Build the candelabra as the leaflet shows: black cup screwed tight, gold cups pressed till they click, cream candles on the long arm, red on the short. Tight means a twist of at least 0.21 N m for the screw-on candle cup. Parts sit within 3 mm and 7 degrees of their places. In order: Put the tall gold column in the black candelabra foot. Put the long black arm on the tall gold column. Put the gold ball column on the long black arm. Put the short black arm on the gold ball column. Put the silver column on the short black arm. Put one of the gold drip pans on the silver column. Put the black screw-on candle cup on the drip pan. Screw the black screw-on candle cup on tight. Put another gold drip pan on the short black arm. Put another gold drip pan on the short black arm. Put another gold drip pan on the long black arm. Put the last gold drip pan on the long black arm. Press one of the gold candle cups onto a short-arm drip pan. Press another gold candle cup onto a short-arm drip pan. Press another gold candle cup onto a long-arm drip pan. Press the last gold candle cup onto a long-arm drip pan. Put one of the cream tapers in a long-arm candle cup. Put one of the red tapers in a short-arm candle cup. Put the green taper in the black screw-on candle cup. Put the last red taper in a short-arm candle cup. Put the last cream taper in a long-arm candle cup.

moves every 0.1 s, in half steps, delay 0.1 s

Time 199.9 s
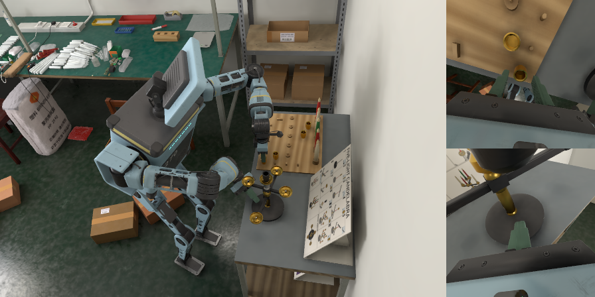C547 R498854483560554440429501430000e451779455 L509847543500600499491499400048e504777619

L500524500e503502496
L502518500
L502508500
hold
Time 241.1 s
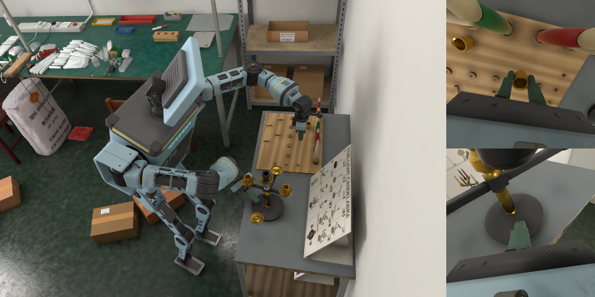C547 R498854483559554440428501430000e450779455 L558839563500600499477499403029e504774619

L470454407500504502500
L472454407e523482451
L473454405500504500500
L470454407
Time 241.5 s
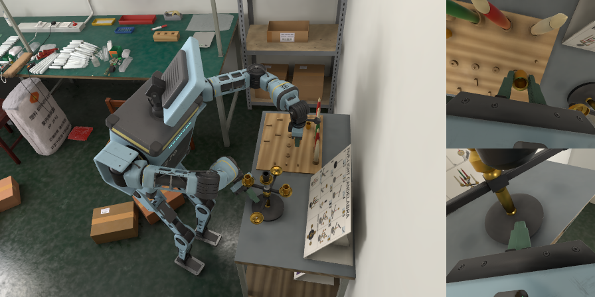C547 R498854483559554440428501430000e451779455 L550828544500600499475499403029e509771609

L471456405500504500500
L473456405500504502500
L473456405500504502500
L471456405500504500500
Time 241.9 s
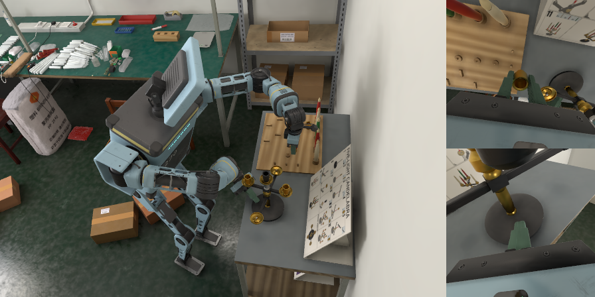C547 R498854483559554440428501430000e451779455 L543818524500600499472499404029e513768595

L471458405500504500500
L473458405500504500500
L473458405500504500500e498470415
L471462405500504500500
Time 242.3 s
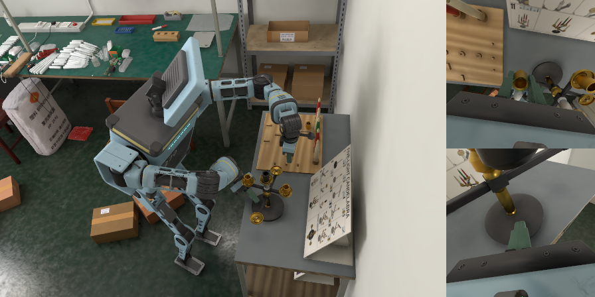C547 R498854483559554440428501431000e451779455 L536808504500600500469500405029e515764577

L471464403
L469470403498504500500
L463476402
L457490403500504500500
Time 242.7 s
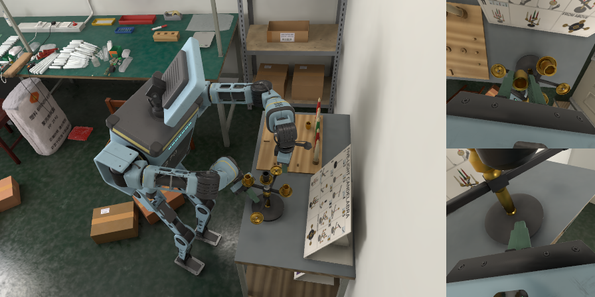C547 R498854483559554440428501431000e451779455 L528800483500600499466500406029e512758558

L450506408
L445524418500504500500
L437536427
L435546432
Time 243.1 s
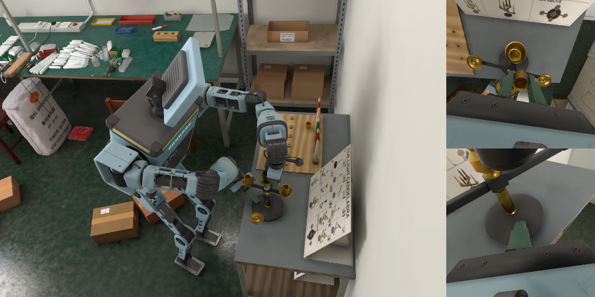C547 R498854483559554440428501431000e451779455 L517800464500600500464500407029e505758539

L432554436500502500500
L435558445500504502500
L440558453
L456550466
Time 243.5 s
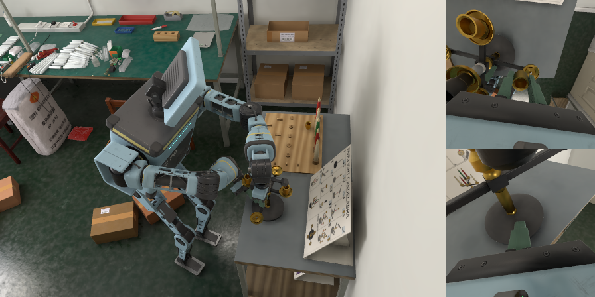C547 R498854483559554440428501431000e451779455 L502811451500600500462500407029e497763527

L473538478
L489530488
L499526496
L502520498500500500500
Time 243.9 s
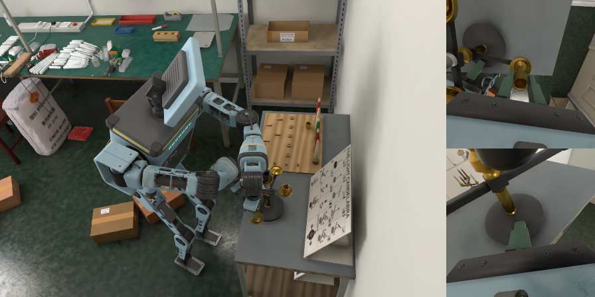C547 R498854483559554440428501430000e451779455 L494820445500600500462499407029e494767523

hold
hold
hold
hold
L504502499
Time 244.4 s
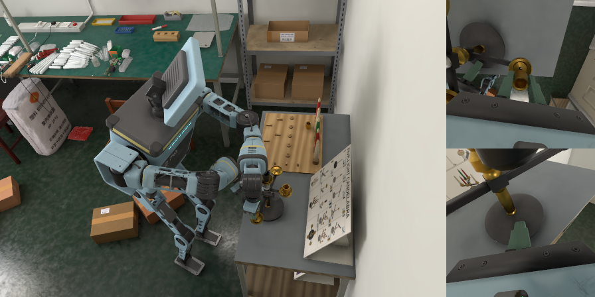C547 R498854483559554440428501430000e451779455 L494822445500600500462499407029e494769523

L508504499
hold
hold
hold
hold
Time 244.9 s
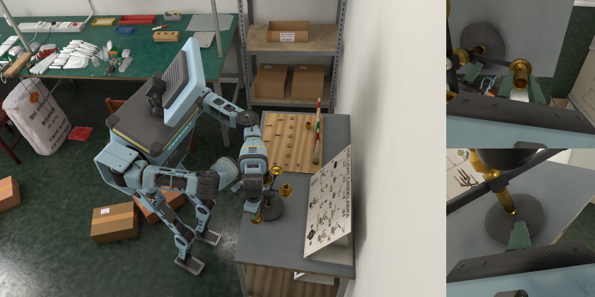C547 R498854483559554440428501430000e451779455 L495822445500600500462499408029e494769523

hold
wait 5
L506504497
L506504497500500498500
L506508497
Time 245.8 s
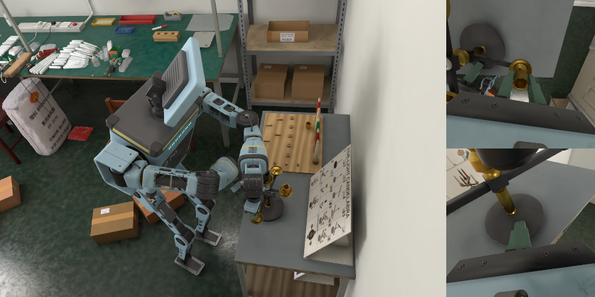C547 R498854483559554440428501430000e451779455 L495822445500600499462499408029e494769523

L505512497
L504514499
L504514499
L504512499
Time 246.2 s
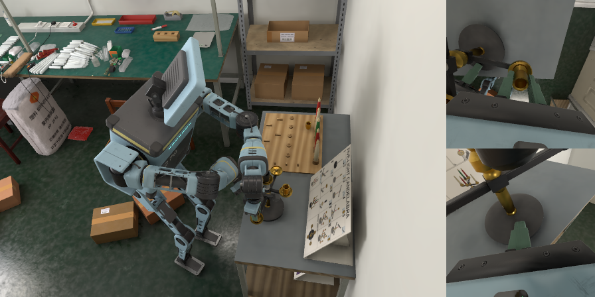C547 R498854483559554440428501430000e451779455 L495824445501600500462500408029e493770522

L502512498
L502514498
L502516498
L502518498
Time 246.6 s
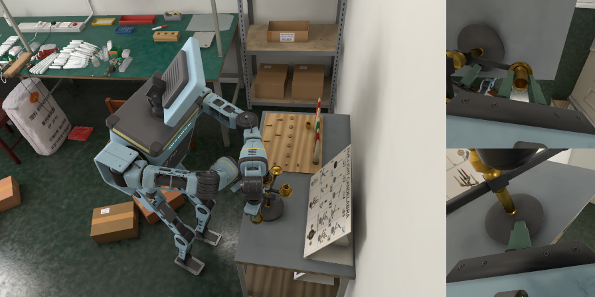C547 R498854483559554440428501430000e451779455 L495826445501600500462500407029e493770522

L502522498
L502526498
L502528498
L502532498
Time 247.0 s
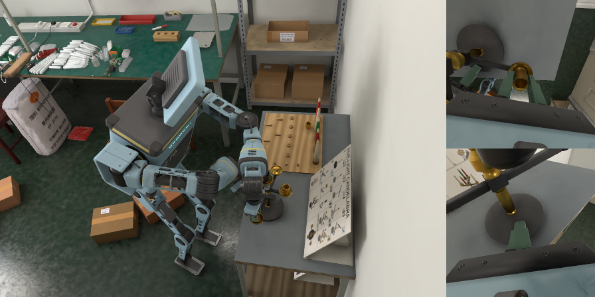C547 R498854483559554440428501430000e451779455 L495826445501600499462500407029e493771522

L502532498
L502534498
L502538498502500502500
L502542498
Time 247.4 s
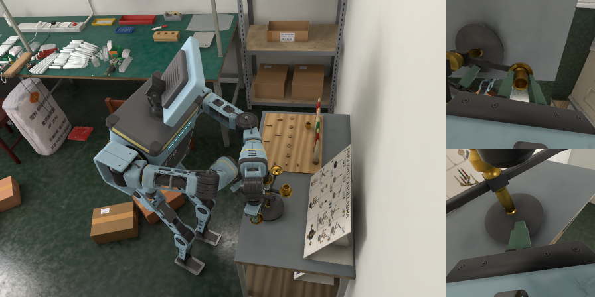C547 R497854483559554440428501430000e451779455 L495827445501600499462500407029e493771522

L502546498
R505504497500500500500 L505504497
hold
hold
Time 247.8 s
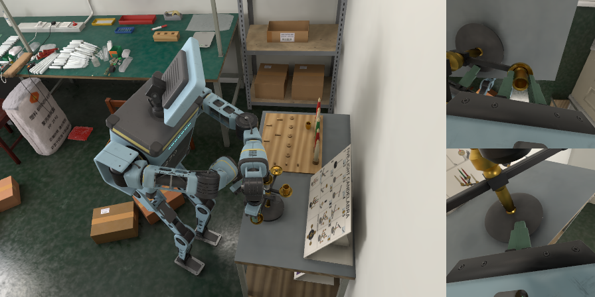C547 R497854484559553439428501430000e451779455 L495827445500600500462500407029e493771522

hold
hold
R502504498502500502500
hold
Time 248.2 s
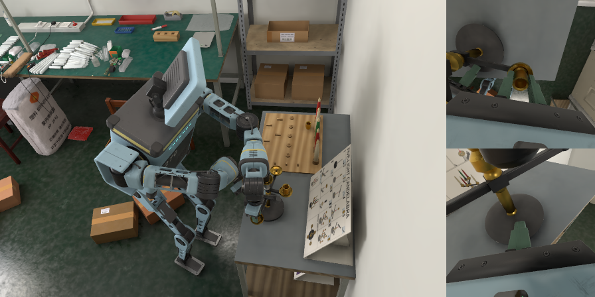C547 R498854483559553440428501430000e451779455 L495827445500600500462500407029e493771522

L500502498
L500500498
hold
hold
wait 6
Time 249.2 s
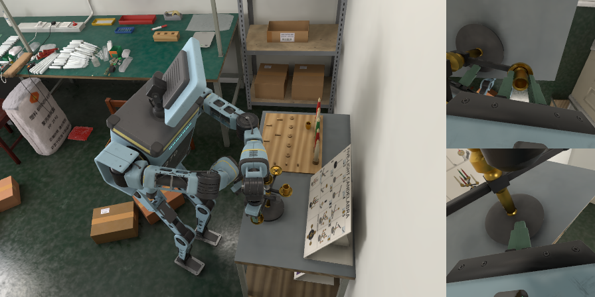C547 R498854483559554440428501430000e451779455 L496827445500600500462500407029e493771522

hold
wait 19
L500500498500500500517
hold
hold
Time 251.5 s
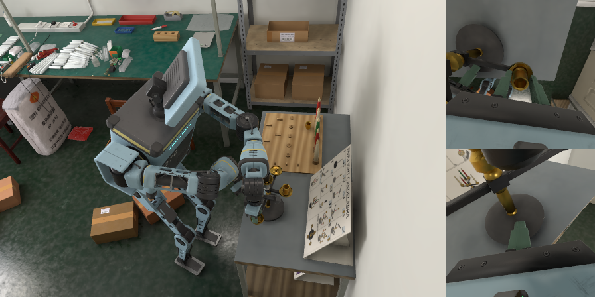C547 R498854483559554440428501430000e451779455 L495827445500600500462500407044e493771522

hold
hold
L500490500
L500476500
L502466500
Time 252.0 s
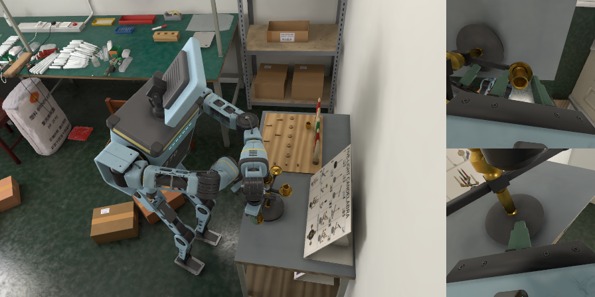C547 R498854483559554440428501430000e451779455 L495825445500600500462500407046e493771522

L502464500
L508464503
L517466506
L536458517
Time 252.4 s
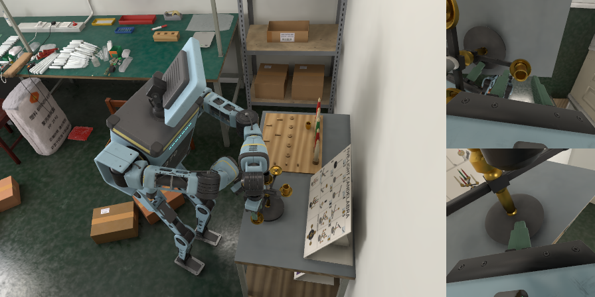C547 R498854483559554440428501430000e451779455 L496819445500600500462500407046e493767522

L552446529500498498503
L565444543
L571448554498498498500
L571460568498498498500
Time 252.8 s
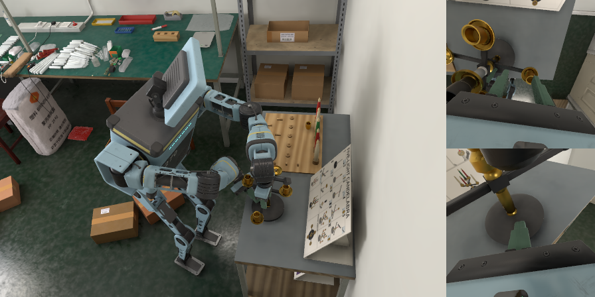C547 R498854483559554440428501430000e451779455 L508807453502600500463500407049e498761528

L568472578498498498500
L563488585501496496500
L556498590501496496500
L551508596
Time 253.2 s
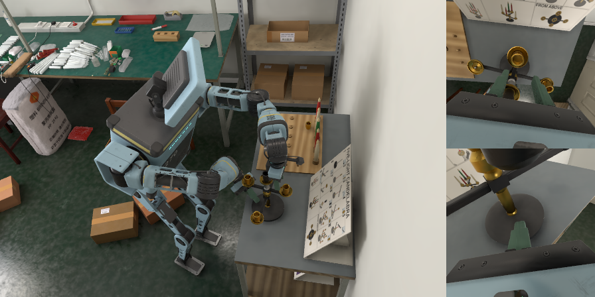C547 R498854483559554440428501430000e451779455 L522801470504600499465500406049e507758544

L547516597498498498500
L543522597499496496500
L539526596501496496500
L537528596500496498500
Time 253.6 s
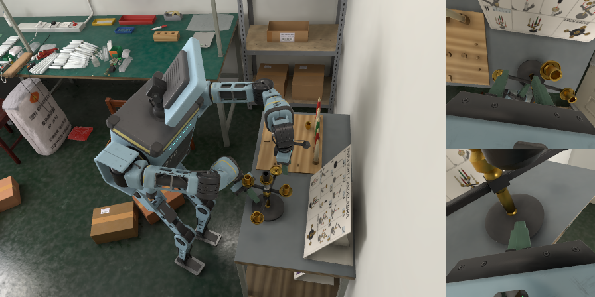C547 R498854483559554440428501430000e451779455 L531804488507600497467500406049e514760565

L537530598499496496500
L535530598499496496500
L533532597500496498500
L533532595501496496500
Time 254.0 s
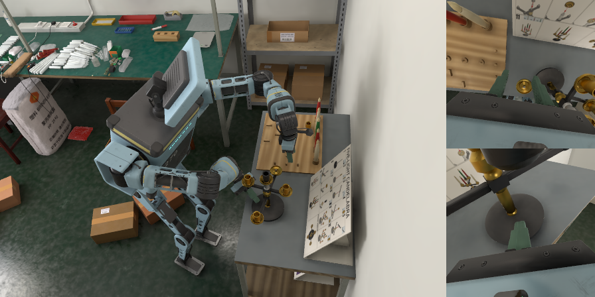C547 R498854483559554440428501430000e451779455 L540811512510599497470500405049e515764586

L533532597499496496500
L533532597499498496500
L535532598498498498500
L535532598498496498500e472504571
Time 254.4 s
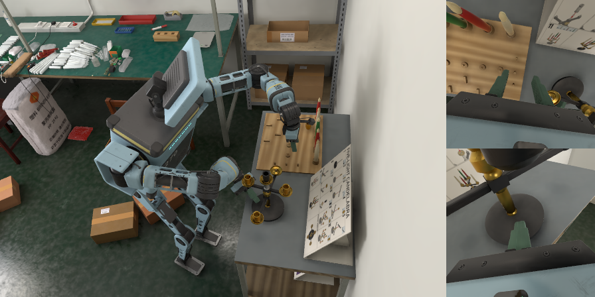C547 R498854483559554440428501430000e451779455 L547818533513599496472500404049e511768604

L535532598499496496500
L533530595501496496500
L533532597501496496500
L537530596499498496500
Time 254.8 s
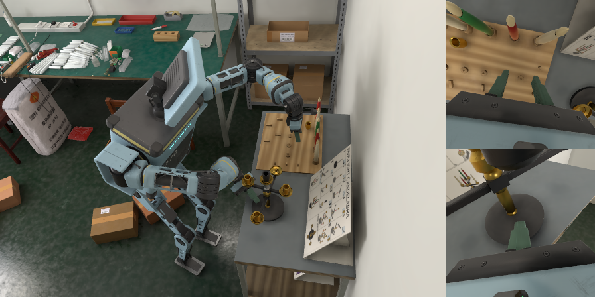C547 R498854483559554440428501430000e451779455 L555825554516599496475500403049e504769619

L537530598499498496500
L537530598
L537530596500496498500
L537532596500496498500
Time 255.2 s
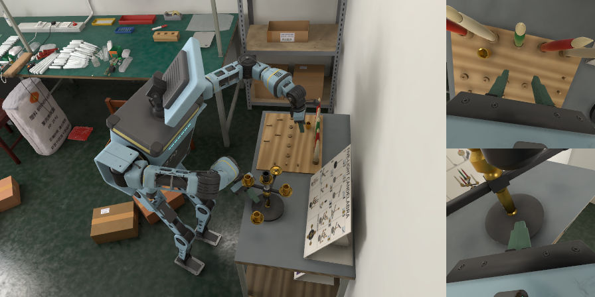C547 R498854483559554440428501430000e451779455 L563832576518598495477499403049e497770630

L536532594499498496500
L532530579
L526526562500498498500
L517522537
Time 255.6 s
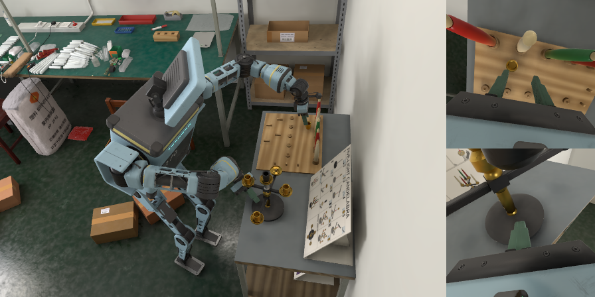C547 R498854483559554440428501430000e451779455 L570838594520598494478499402049e493771635

L510518517
hold
L502504500
hold
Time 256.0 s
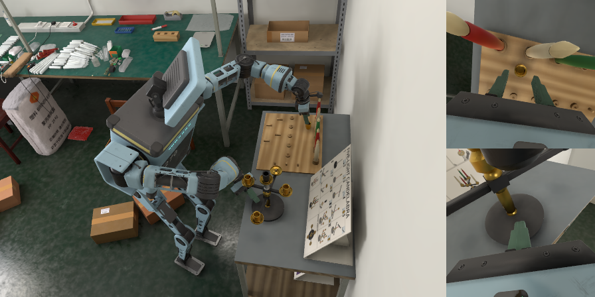C547 R498854483559554440428501430000e451779455 L572841598521598495479499402049e493772635

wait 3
L498498500
hold
hold
L500500500
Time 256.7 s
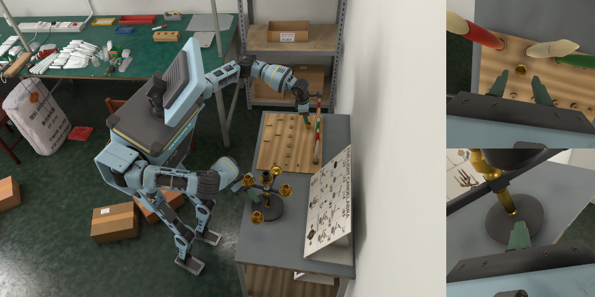C547 R498854483559554440428501430000e451779455 L572841598521598495479499402049e493772635

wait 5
L500502500
L502510498
L504520499e507498493
L508532497500500502500
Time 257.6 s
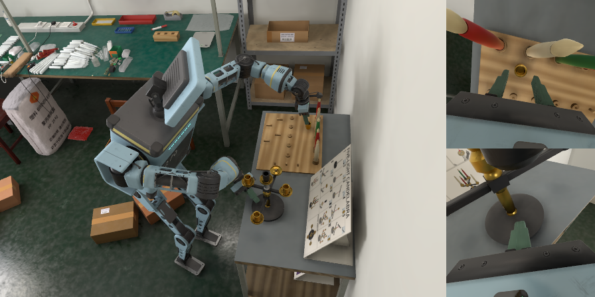C547 R498854483559554440428501430000e451779455 L572842598521598495479499402049e493772635

L510540497
L508540497
L506534499
L504524499
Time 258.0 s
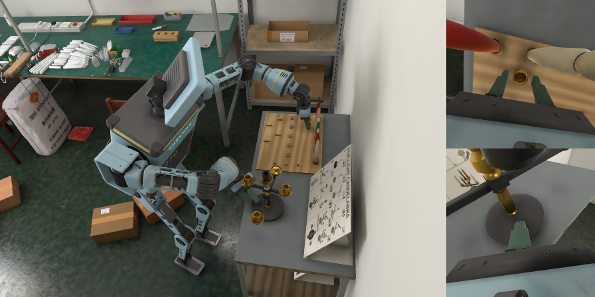C547 R498854483559554440428501430000e451779455 L574850597520598495479499402049e496774632

L502518498
L502510500
L502504500
hold
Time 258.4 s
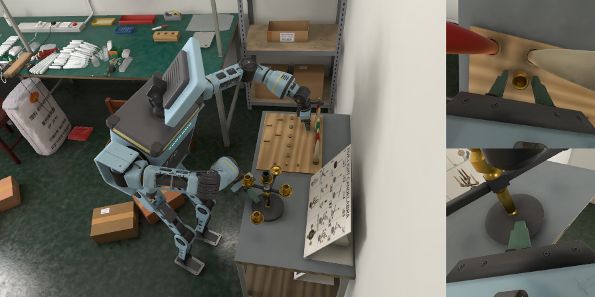C547 R498854483559554440428501430000e451779455 L574853597520598495479499402049e496775630

hold
hold
hold
hold
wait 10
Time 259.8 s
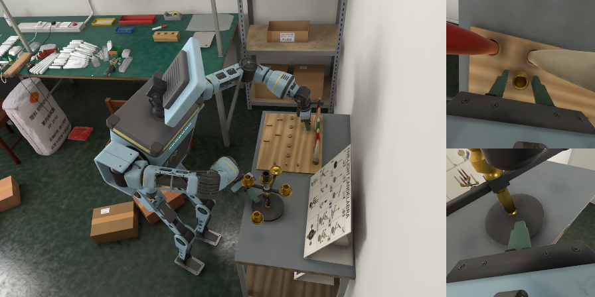C547 R498854483559554440428501430000e451779455 L574853597520598495479499402049e496776630

hold
hold
hold
L500500498500502500466
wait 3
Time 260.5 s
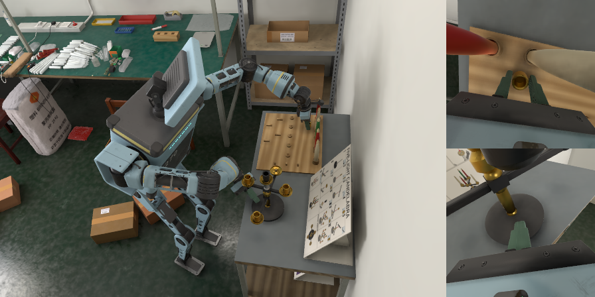C547 R498854483559554440428501430000e451779455 L574853597520598494478499402035e496775630

R500506498
R500510498502500502500 L500492500
R499518496503500505500 L500482500
R497524495 L500478498
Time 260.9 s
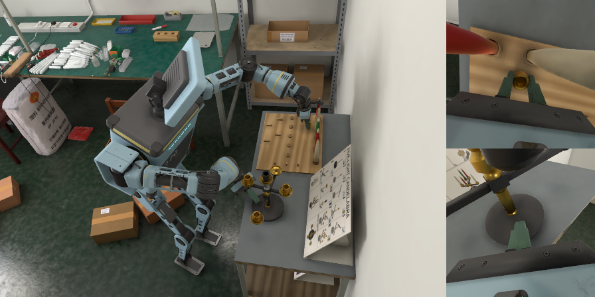C547 R498854483559554440428501430000e451779455 L574852597520598494478499402029e496775630

R497528495505498507500 L499482494
L491480479
L483472463
R501528494 L471464444500502502500
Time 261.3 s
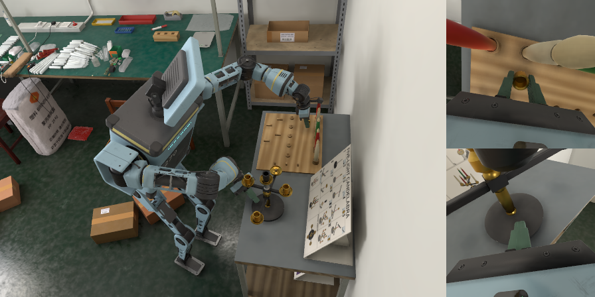C547 R498854483559554441429501430000e451779454 L572847594520598494478499402029e496774632

L462458426500504502500
L457456417500504500500
L457456415500506500500
L455458415
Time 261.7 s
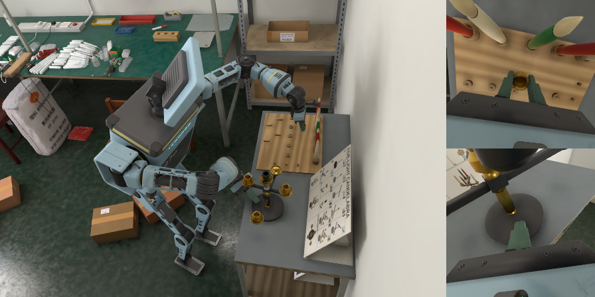C547 R498854483559554440429501430000e451779454 L563838579520598494476499403029e495772632

L453462413500506502500e517488480
L453468413500506500500
L454476411500506500500
L452480409500506502500
